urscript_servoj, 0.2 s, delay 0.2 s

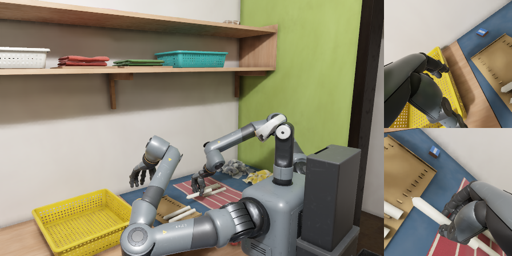R joints 126 61 -116 110 -97 55 -99, 537 -71 64, 1 0 -100, 100 -8 1, 13, tips 17 32 123, 25 62 125, 6 62 125, -14 60 121. L joints 44 76 -10 130 74 -98 53, 514 248 201, 0 0 -100, -100 0 0, 96, tips 17 13 122, 29 -106 123, 6 -107 125, -18 -107 121. Torso joints 463. Base. Camera -389 834 663, 72 -67 -20, -69 -73 -2
servoj([2.2003, 1.0590, -2.0223, 1.9188, -1.6889, 0.9544, -1.7260]) # right
rq_move(220) # right
set_thumb([0.017, 0.032, 0.123]) # right
set_index([0.025, 0.062, 0.125]) # right
set_middle([0.006, 0.062, 0.125]) # right
set_ring([-0.014, 0.060, 0.121]) # right
servoj([0.7754, 1.3335, -0.1817, 2.2676, 1.2972, -1.7054, 0.9306]) # left
rq_move(0) # left
set_thumb([0.017, 0.013, 0.122]) # left
set_index([0.029, -0.106, 0.123]) # left
set_middle([0.006, -0.107, 0.125]) # left
set_ring([-0.018, -0.107, 0.121]) # left
set_torso([0.463])
set_base([0.000, 0.000, 0.0000])

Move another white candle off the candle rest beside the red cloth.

servoj([2.2114, 1.3026, -2.0909, 2.0447, -1.7547, 0.9503, -1.8087]) # right
rq_move(255) # right
set_thumb([0.017, 0.043, 0.120]) # right
set_index([0.025, 0.057, 0.123]) # right
set_middle([0.006, 0.058, 0.124]) # right
set_ring([-0.014, 0.059, 0.121]) # right
servoj([0.7752, 1.3340, -0.1817, 2.2689, 1.2966, -1.7057, 0.9312]) # left
set_base([0.000, 0.000, 0.0001])
